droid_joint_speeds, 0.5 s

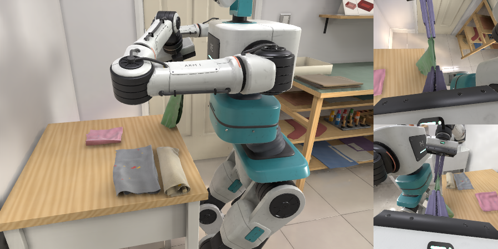R joints 64 98 -65 115 -22 87 -73, 258 -251 1023, -26 87 -41, 94 14 -30, 2. L joints 87 10 -71 119 97 -73 33, 235 -137 1000, -18 -54 -82, -94 -14 30, 3. Torso joints 302. Base. Camera 292 841 1270, -7 -91 -41, -100 8 0

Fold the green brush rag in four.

[0.17, 0.12, -0.12, 0.09, 0.07, 0.13, 0.20, 1.00, -0.02, -0.05, 0.05, 0.03, 0.12, 0.06, 0.13, 0.96, 0.005, 0.000, 0.000, 0.000]
